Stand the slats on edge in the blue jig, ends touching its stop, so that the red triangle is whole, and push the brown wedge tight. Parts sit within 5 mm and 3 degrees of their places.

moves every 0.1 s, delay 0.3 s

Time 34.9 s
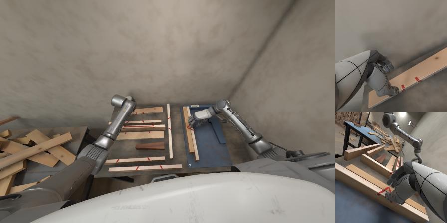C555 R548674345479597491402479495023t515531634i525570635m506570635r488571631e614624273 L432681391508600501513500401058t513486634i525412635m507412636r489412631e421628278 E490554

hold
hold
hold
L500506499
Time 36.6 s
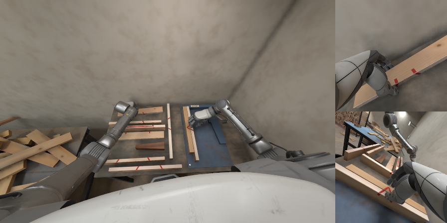C555 R549674345479597491402479495023t515531634i525570635m506570635r488571631e614624273 L431697391508600501513500401058t513486634i525412635m507412636r489412631e422627280 E490554

Rt500498500i500502500m500502500r500503500 Lt501494500i500504500m500504500r500504500
Lt501493500i500505500m500505500r500505500
Ri500502500 Li500505500m500505500r500505500
Lt501492499m500502499r500501500
Lt502475494i499511498m500506498r500503499
Lt504460488i498520496m500510497r500505499
L500497499t504457486i498523495m500513497r500506499
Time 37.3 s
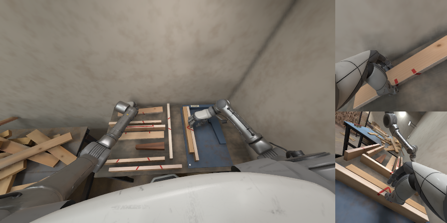C555 R548674345479597491402479495027t515529634i525572635m506572635r488573631e614624273 L431698391508600501513500401050t513481634i525416635m507415635r489415631e422627280 E490554

L500493499500500499500t504457486i498525495m499514497
L499485499t504458486r500507499
L499475499t504458485
L499464499t504457485
L501456498499499500500t504457485
L509457495497498499500t504458485i498525494
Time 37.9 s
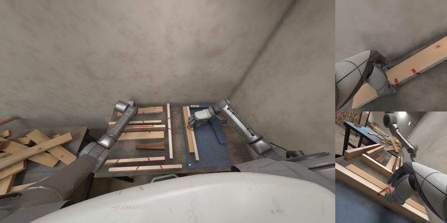C555 R548674345479597491402479495027t515529634i525572635m506572635r488573631e614624273 L432693391509600501513500401049t513481634i525416636m506416635r489416631e420627279 E490554

L519464490494495499500t504458485
L532473484491492498500t504458485e506496508
L544482479489489497500t504458485e505494512
R499496500500502501500 L550489476487487496500t504458486e509493514
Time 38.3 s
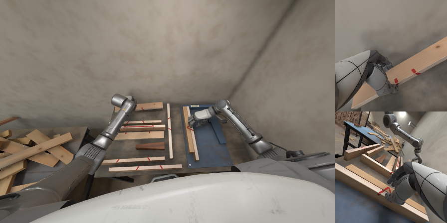C555 R549674345479597491402479495027t515529634i525572635m506572635r488573631e615624273 L434677390509600498515497401048t513480634i525416636m506415635r489415631e419627279 E490554

R499492501501506505500 L552491475486487495500t504458486e508490518
R498485502502512511500 L552491475486487495500t503458486e503486521
R496477503503519517500 L551491473487487494500t503458485e503484522
R495470504505525521500 L551490473487486493500t503458485e507485520
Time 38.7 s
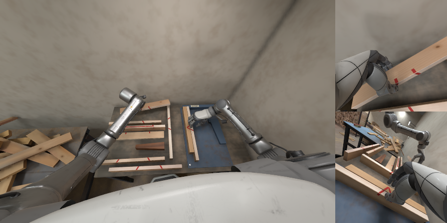C555 R548673346477597491403477497027t515529634i525572635m506572635r488574631e615624272 L454670380516597484531480407049t513481634i525416636m506415635r489416631e422625283 E490554

R494467504508528524500 L551490473487486493500t503458486e509484521
R493468504510528524500 L552491473488487492500t503458486e507482523
R491472505512527521500 L551492474489487492500t503458486e505481522
R486479505511522516500 L548493474489487491500t503458486e506482521
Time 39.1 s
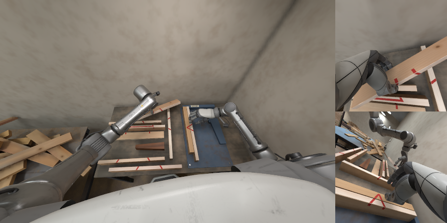C555 R546663349452587508416452524027t515529634i525572635m506572635r488574631e610630254 L477666369528591471547460421048t513480634i525416636m506415635r489416631e424619291 E490554

R480490504508515511500 L545492475489488491500t503458486e506483518
R476499504504509506500 L537493480491490492500t503458486e508488513
R474505504502504502500 L527495486494492494500t503458486e510496505
R477507503 L516497491t502458486
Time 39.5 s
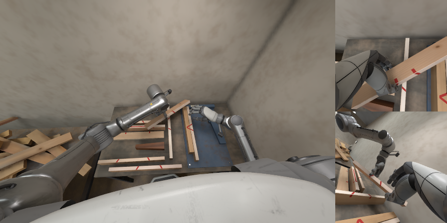C554 R540651353439568540444427539027t515529634i525572635m506572635r488574631e595638238 L499663358545582464555443439049t513480634i525416636m506415635r489416631e426612299 E490554

R483506501 L506498495499498498500t502458486
R490503500 Lt502458486
Lt502458486
Lt502458486
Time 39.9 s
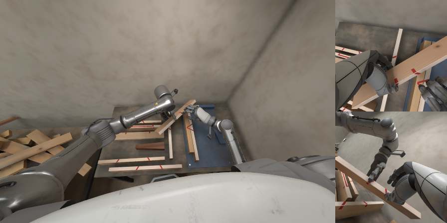C555 R531654355438565545449424540027t515529634i525572635m506572635r488574631e587641238 L510662352554576463556435449049t513480634i525416636m506415635r489416631e429612300 E490554

Lt502458486
Lt502458486m501514497
R498500500499500500500 Lt502458486
R495502502498500501500 Lt502458486
R492505505497500501500 Lt502458486
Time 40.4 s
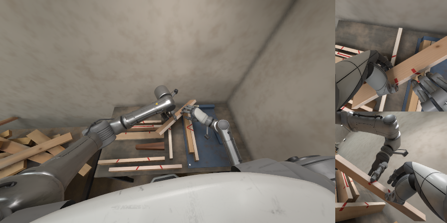C554 R529655355439565545449424540027t515529634i525572635m506572635r488574631e587641238 L510662352554575463556435449049t513480634i525416636m506415635r489416631e429612300 E490554

R490508507 Lt502458486
R490508506499500500500 Lt501458486
R492507504499500500500 Lt501458486
R496504502 Lt501458486
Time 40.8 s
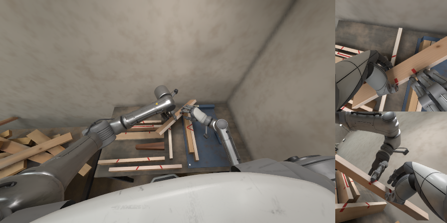C554 R527657357438566543450425543027t515529634i525572635m506572635r488574631e585642241 L510662353554575463556435449048t513480634i525416636m507415635r489415631e429612300 E490554

R498500500 Lt501458486
Lt501458486
Lt501458486
Lt501458486
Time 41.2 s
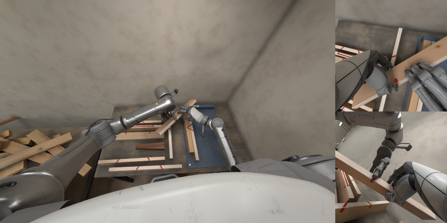C555 R524659359438566542450425544027t515529634i525572635m506572635r488574631e584642243 L510662352554575463556435449048t513481634i525416636m507415635r489415631e429612300 E490554

Rt500503500i500496500m500497500r500497500 Lt501458486
Rt501504500i500495500m500496500r500496500 Lt501458486
Rt501504500i500495500m500496500r500496500 Lt501458486
Rt501504500i500495500m500496500r500495500 Lt501458486
Ri500495500m500496500r500496500 Lt501458486
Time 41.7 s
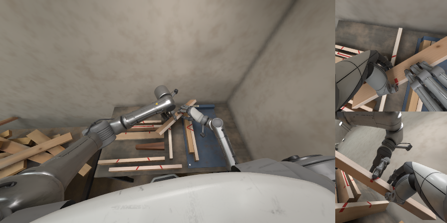C555 R524659359438566542450425544022t515531634i525569635m506570635r488571631e584642243 L510662352554575463556435449048t513481634i525416636m507415635r489415631e429612300 E490554

Rt500498500i500500499m500496500r500495500 Lt501458486
Rt500501500i500497499m500501500r500495500 Lt501458486
Rt502517495i498490497m500497499r500495500 Lt501458486
Rt504532488i497482494m500493497r500496499 Lt501458486
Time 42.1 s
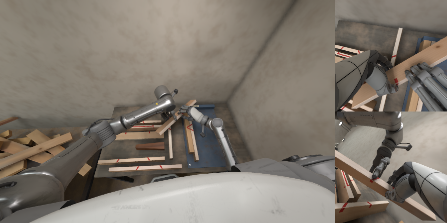C554 R524659359438566542450425544018t516532634i525567636m506566635r488566631e584642243 L510662352554575463556435449048t513480634i525416636m507415635r489415631e429612300 E490554

Rt505541480i497477490m500489495r500493497 Lt501458486
Rt505540481i497477490 Lt501458486
Rt505540481i496476490m499489495 Lt501458486
Rt505539481 Lt501458486m499514496
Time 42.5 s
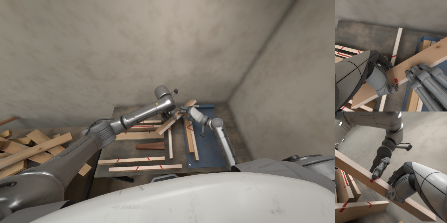C554 R524659359438566542450425543014t516535634i525565635m507565635r488564632e584642243 L510662352554575463556435449048t513481634i525416636m507415635r489415631e429612300 E490554

Rt505539481 Lt500458486
Rt505540481 Lt500458486
Rt505540481 Lt499478495i499513498m500507499r500503500
Rt505540481 Lt500499500i501500500m501500500r500500501
Rt505540481 Lt500501500i500499500m500499500r500499500
Rt505540481
Rt505540481 Lt500500499i499500500m500499500r500499499
Rt505540481 Li500499500r500499500
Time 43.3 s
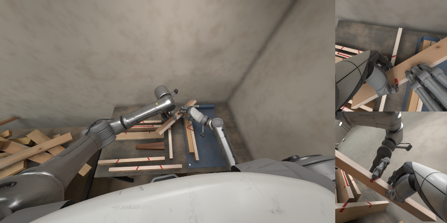C554 R524659359438566542450425544014t516535634i525565636m506565635r488563631e584642243 L510662352554575463556435449052t513483634i525414636m507414636r489414632e429612300 E490554

Rt505540481 Lt499504500i500496500m500495500r500495500
Rt505540481 Lt499508500i500492500m500492500r500493500
Rt505540481 Lt499506501i500494500m500494500
Rt505540481m500490496 Lt500502500i500498500m500499500r500498500
Rt504540481 L498497500i500502500m500502500r500501500
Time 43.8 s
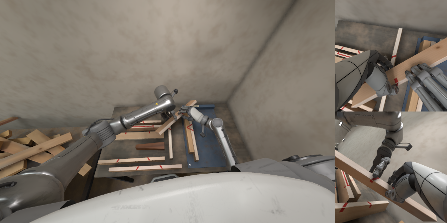C554 R524659359438566542450425544014t516535634i525565636m506565635r488563631e584642243 L510661352555575463556434449061t513487634i525409636m507409636r489409631e429612300 E490554

Rt504540481 L496494502i500503500m500503500r500502500e496492507
R500499499t504540480 L492488505i500503500m500503500r500502500e490485512
R501499499500499500500t504540480 L488483508r500502500e488482513
R507499497498495497500t504540480 L488482509
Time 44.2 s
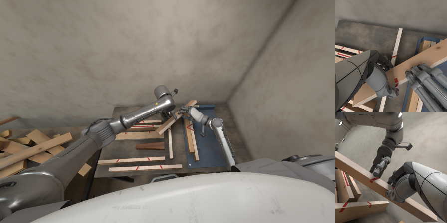C554 R524659359438566542450425544014t516535634i525565636m507565635r488563631e584642243 L510660353554575463556435449064t512489634i525408636m507408636r489408631e428611301 E490554

R516500496495488492500t504540480 L491485507
R526502494492480487500t504540480m499490495r501493497 L495491503
R536503493490474482500t504539480e553475548 L498496501
R541504492491470478500t504539480e551468554
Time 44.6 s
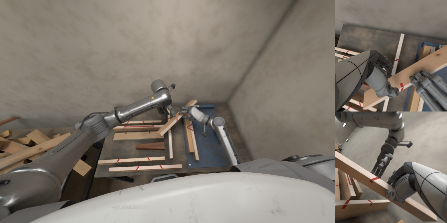C554 R528660358438571534442430541014t516535634i525565636m507565635r488563631e591640247 L506654357555575463556434449062t512488634i525410636m507410636r489410631e424605305 E490554

R542503490493468476500t504539481e545464556
R538505490495470477500t504539481r500494498
R532508491497475480500t504539481
R522510493499482485500t504539481
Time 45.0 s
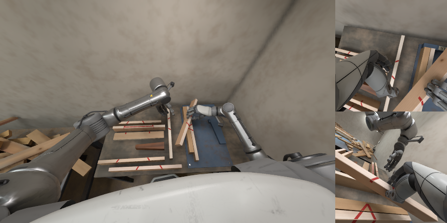C555 R545663353456590501411457517014t516535634i525565636m506565635r489563631e611627267 L505653357554575463556435449062t512488634i525410636m507410636r489410631e422605304 E490554

R512510495500490492500t504539481r500493497
R505507497500496496500t504539481
Rt504539481
R499499498t504539481
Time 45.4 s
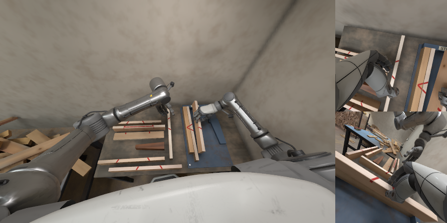C555 R556668350478597490403477492014t516535634i525565636m506565635r489564631e617620278 L505653357555575463556435449062t512488634i525410636m507410636r489410631e423605304 E490554

Rt504539481
Rt504539481r500494498
Rt504539481
R499500499500500501500t504539481
R499507500499499503500t504539481
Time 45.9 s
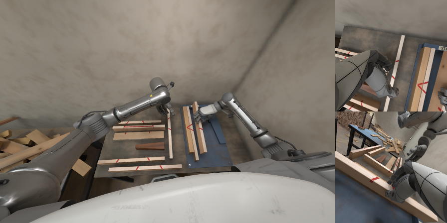C555 R557669350480597490403479491014t516535634i525565636m506565635r488563631e617619278 L505653357555575463556435449062t512488634i525410636m507410636r489410631e423605304 E490554

R499515501499498505500t504539481
R499523502498498508500t504539481
R499528502498499510500t504539481r501493497
R499526503499499509500t504539481
R498520503500499507500t504539481
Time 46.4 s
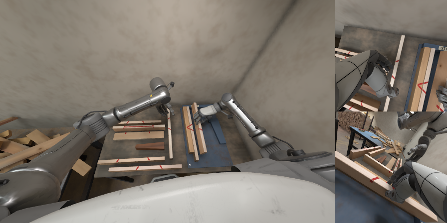C555 R557674351474596488404473489014t516535634i525565636m506565635r488564631e614621280 L505653357555575463556435449062t512488634i525410636m507410636r489410631e423605305 E490554

R496512504500500505500t504539481
R495507503t504539481
R495502503t504539481
R495499502t504539481
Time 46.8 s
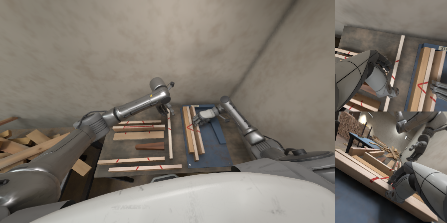C555 R556685352462591486409460489014t516535634i525565636m506565635r489563631e608624284 L505653357554575463556435449062t512488634i525410636m507410636r489410631e423605304 E490554

R496499501500500500500t504539481
Rt504539481
Rt504539481 L499499499
Rt504539481
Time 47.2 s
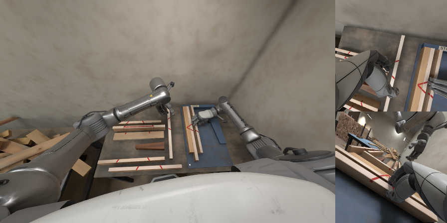C555 R554686354461591486409460489014t516535634i525565636m506565635r489563631e606624286 L505653357554575463556435449062t512488634i525410636m507410636r489410631e422605305 E490554

Rt502530488i497482493m500493497r500495498
Rt500511497i499494498m500497499r500498499
Rt500499500i500501500m500501500r500501500
hold
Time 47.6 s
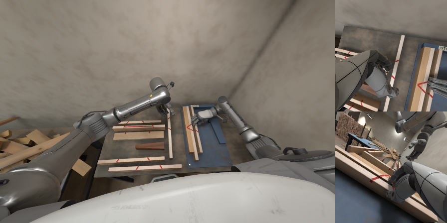C554 R554686354461591486409460489014t516535634i525565636m506565635r489563631e606624286 L504653357555575463556435449062t512488634i525410636m507410636r489410631e422605305 E490554

Ri500501500m500501500r500501500
Rt500501500i500501500m500502501r500501500
Rt500499500i500503500m500505501r500503500
Rt500498499i500504500m500507501r500504500
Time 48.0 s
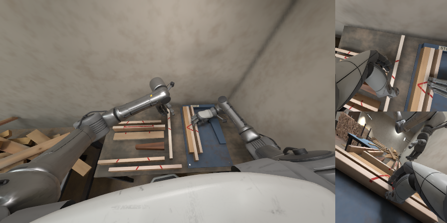C555 R554686354461591486409459489018t515531634i525567636m506564634r489565631e606624286 L505653357555575463556435449062t512488634i525410636m507410636r489410631e423605305 E490554

R499499499t500498499i500503500m499508501
Rm499508501r500503500
Ri500502500m499508501r500503501
R498497498500501500500m500507502
R498496498500503501500m500507502r500503501
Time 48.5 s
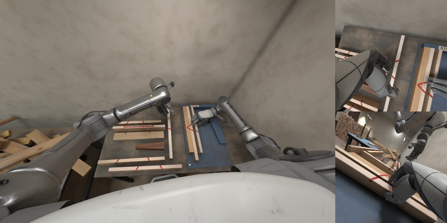C555 R554686354461591486409459489023t515529633i525570636m506568634r489567631e606624286 L505653357554575463556435449062t512488634i525410636m507410636r489410631e422605304 E490554

R496495497500504501500m501507503
R494495496500504501500r500500499
R492496497500503501500r500499500
R490498497r500499500
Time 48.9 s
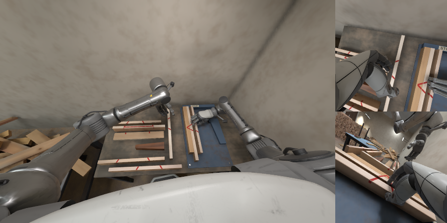C555 R554685354459590487410458492025t515529633i525570635m506571634r489570631e607625283 L505653357555575463556435449062t512488634i525410636m507410636r489410631e422605304 E490554

R492498498500501500500t500501501m500498500r500501500
R494498499m500495499
Rt500502501i500499500
hold
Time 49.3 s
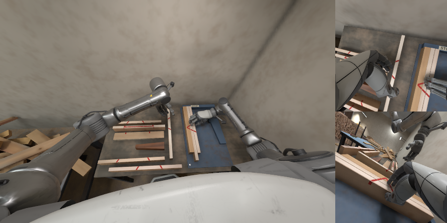C555 R550684353458590488410457495028t515529634i525571636m506575636r489570631e606626281 L505653357555575463556434449062t512488634i525410636m507410636r489410631e423605304 E490554

Rt501503500
Rt501504499
L497499499500501500500
R500495499500500498500 L490497497501504502500
R501490498500500496500t501504499 L479495494503508503500
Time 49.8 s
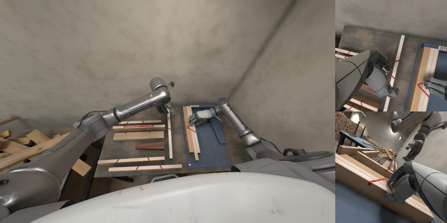C555 R550684353458590488410457495025t515529635i525570636m506570635r489571631e606626281 L505653357554575463556435449062t512488634i525410636m507410636r489410631e423605305 E490554

R498481498500500490500t501504499 L464493490506514504500
R492476499500499484500 L450491487508519506500
R474479498498498483500t500499500 L442489485509522507500e449483489
R456485498495498485500 L439490484509523506500e445480484
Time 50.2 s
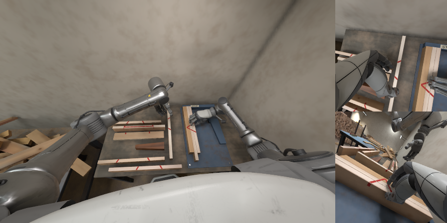C555 R550682353462592488408462496022t515532634i525570636m506570635r489571631e609625280 L498652355548578461553438442062t512488634i525410636m507410636r489410631e414603303 E490554

R442492498493498488500t500498501 L438490485510523505500
R436497498493497490500 L438490484510524504500
R435499497493497491500r499500500 L439489484511524503500
R438500496493498492500 L439489483511523502500
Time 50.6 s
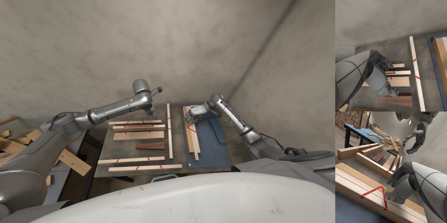C554 R538675353486597483401484494022t516532634i525570636m506570635r489571631e604624289 L472648350527588461535453419062t512488634i525410636m507410636r489410631e391596295 E490554

R450507496495499494500 L438489482512523501500e447471451
R465513497497499496500 L438490482512523500500e450466445
R483514498 L439490482511523499500e456462442
R496511499500500500500 L440490483511523498500e464458443
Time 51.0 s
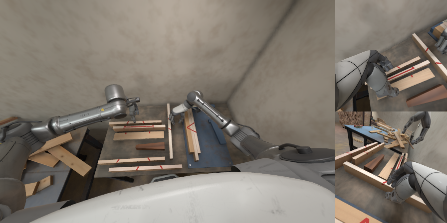C555 R512675351500596472400497491023t515531634i525570636m506570635r488571631e586625301 L446644343510595470505469405062t512488634i525410636m507410636r489410631e367585276 E490554

R501507499 L441490484511523497500e471452447
L446491485509521496500
L458493489507515496500
L472496494505509497500
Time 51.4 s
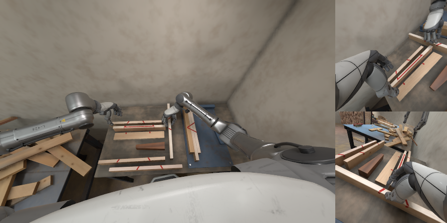C554 R505681351503595469400500490023t515531634i525570636m506570635r488571631e581626303 L418640337504599485470487406062t512488634i525410636m507410636r489410631e351567251 E490554

L487498497502505499500
hold
hold
hold
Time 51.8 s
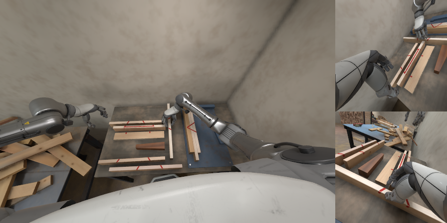C554 R505681351503595470400500491023t515531634i525570636m506570635r488571631e581626303 L402638333507600494451498413062t512488634i525410636m507410636r489410631e348554242 E490554

hold
R501499499 L501499499
R502499499
R503499500
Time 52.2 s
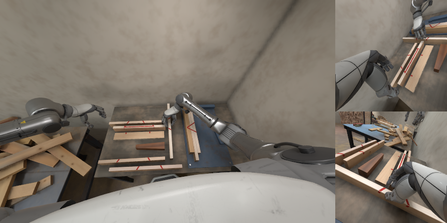C554 R505681351503595470400500491023t515531634i525570636m506570635r488571631e581626303 L402638333506600494450498413062t512488634i525410636m507410636r489410631e348554242 E490554

hold
hold
hold
R501504499
R501510499
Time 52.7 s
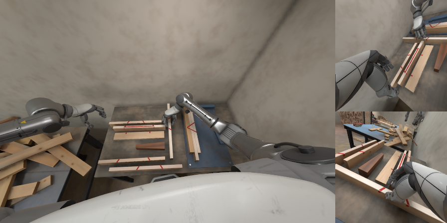C554 R506681351503595470400500491023t515531634i525570636m506570635r488571631e582626303 L401638333506600494450498413062t512488634i525410636m507410636r489410631e347554242 E490554

R501513499500501500500
R501514499
R501512499500500500500
R501508499
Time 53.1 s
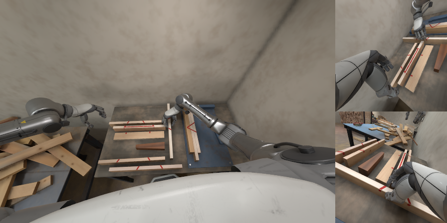C554 R506685351503595469400500491023t515531634i525570636m506570635r488571631e580626302 L402638333506600494450498413062t512488634i525410636m507410636r489410631e348554242 E490554

Rm500504502
hold
Rm499505503
R503506498m499506504
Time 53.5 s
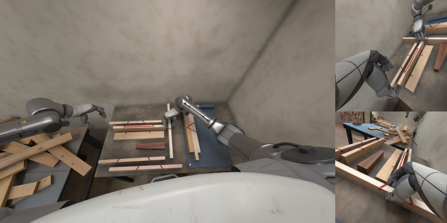C554 R505687352501595470400498491021t515531634i525570636m507567633r488571631e579627303 L401638333506600494450498413062t512488634i525410636m507410636r489410631e347555243 E490554

hold
Rt501503500i500497500m499502502r500498500
Rt501506500i500494500m499497501r500496500
Ri499494500m500501501r500496500
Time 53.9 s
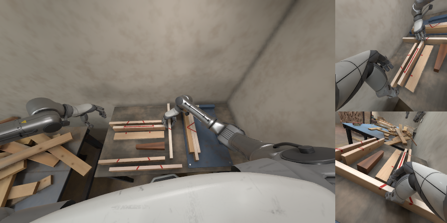C554 R505687352501595470400498491022t515531634i525570636m507568635r488571631e580627303 L401638334506600494450498413062t512488634i525410636m507410636r489410631e347555243 E490554

Rt500502499i499498499m500501500r500495500
R503507498t501516495i498492497m499497499r500495500
Rt503528489i498485494m499494498
R503505498t504535485i498481492m499492497r500495498
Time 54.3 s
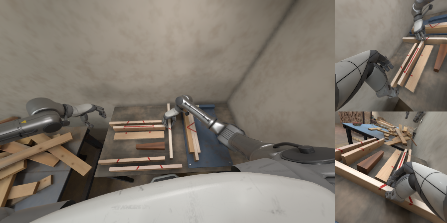C554 R505687352501595470400498491017t516533635i525566636m507567635r488566631e580627303 L401638334506600494450498413062t512488634i525410636m507410636r489410631e348555243 E490554

R503502498t504533485m499492497r501494498
R503495498t504533485i497481492m499491497
R503482498t504532486i497484494
R502467499t502526489i498486495e505496503
